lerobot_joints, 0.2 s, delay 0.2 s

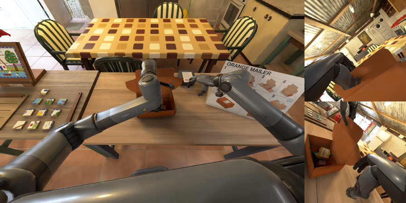R joints -8 62 -1 121 69 -49 -9, 520 -321 175, 16 11 -98, 83 53 19, 59, tips 17 9 123, 27 84 125, 6 85 125, -16 85 121. L joints 43 20 -62 104 -22 -78 76, 595 -74 273, 58 -4 -81, -81 6 -58, 2, tips 17 -34 124, 24 -54 125, 6 -53 125, -13 -53 122. Torso joints 724. Base. Head -8 54. Camera 121 -10 669, 58 -8 -81, -14 -99 0
{"right_j1.pos": -8.4, "right_j2.pos": 61.7, "right_j3.pos": -0.7, "right_j4.pos": 121.4, "right_j5.pos": 68.6, "right_j6.pos": -49.0, "right_j7.pos": -9.2, "right_grip.pos": 61, "right_thumb_x.pos": 17.0, "right_thumb_y.pos": 9.2, "right_thumb_z.pos": 123.0, "right_index_x.pos": 27.0, "right_index_y.pos": 84.3, "right_index_z.pos": 124.5, "right_middle_x.pos": 5.6, "right_middle_y.pos": 84.9, "right_middle_z.pos": 124.8, "right_ring_x.pos": -16.0, "right_ring_y.pos": 84.6, "right_ring_z.pos": 120.7, "left_j1.pos": 42.7, "left_j2.pos": 20.1, "left_j3.pos": -62.4, "left_j4.pos": 103.8, "left_j5.pos": -22.3, "left_j6.pos": -78.3, "left_j7.pos": 75.6, "left_grip.pos": 2, "left_thumb_x.pos": 16.9, "left_thumb_y.pos": -34.4, "left_thumb_z.pos": 123.6, "left_index_x.pos": 24.1, "left_index_y.pos": -53.9, "left_index_z.pos": 124.8, "left_middle_x.pos": 5.6, "left_middle_y.pos": -52.7, "left_middle_z.pos": 125.3, "left_ring_x.pos": -13.1, "left_ring_y.pos": -53.4, "left_ring_z.pos": 122.0, "t1.pos": 724.3, "forward.pos": 0.0, "left.pos": 0.0, "turn_left.pos": 0.0, "pan.pos": -8.2, "tilt.pos": 54.5}

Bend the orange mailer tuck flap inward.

{"right_j1.pos": -7.8, "right_j2.pos": 61.6, "right_j3.pos": -1.3, "right_j4.pos": 120.7, "right_j5.pos": 68.6, "right_j6.pos": -49.0, "right_j7.pos": -9.4, "right_grip.pos": 61, "right_thumb_x.pos": 17.1, "right_thumb_y.pos": 9.2, "right_thumb_z.pos": 123.0, "right_index_x.pos": 26.5, "right_index_y.pos": 85.0, "right_index_z.pos": 124.3, "right_middle_x.pos": 5.6, "right_middle_y.pos": 85.0, "right_middle_z.pos": 124.8, "right_ring_x.pos": -15.8, "right_ring_y.pos": 84.7, "right_ring_z.pos": 120.7, "left_j1.pos": 38.4, "left_j2.pos": 23.0, "left_j3.pos": -71.6, "left_j4.pos": 98.1, "left_j5.pos": -48.0, "left_j6.pos": -73.9, "left_j7.pos": 93.7, "left_grip.pos": 0, "left_thumb_x.pos": 20.6, "left_thumb_y.pos": -65.5, "left_thumb_z.pos": 109.6, "left_index_x.pos": 23.1, "left_index_y.pos": -39.5, "left_index_z.pos": 117.3, "left_middle_x.pos": 5.6, "left_middle_y.pos": -42.1, "left_middle_z.pos": 119.9, "left_ring_x.pos": -13.1, "left_ring_y.pos": -47.7, "left_ring_z.pos": 119.2, "t1.pos": 724.6, "forward.pos": 0.0, "left.pos": 0.0, "turn_left.pos": 0.0, "pan.pos": -8.2, "tilt.pos": 54.4}
